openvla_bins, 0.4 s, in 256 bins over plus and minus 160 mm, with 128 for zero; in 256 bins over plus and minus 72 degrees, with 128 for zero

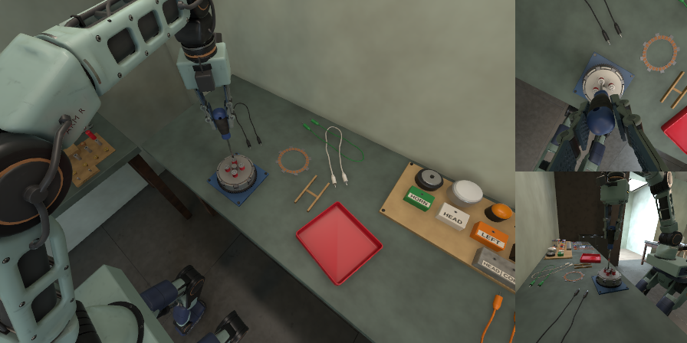R -94 -134 601, 8 54 84, 99 -11 -3, 32. Base. Camera 689, -9 -53 -84

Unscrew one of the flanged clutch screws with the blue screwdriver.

128 127 128 135 177 204 2 128 128 128
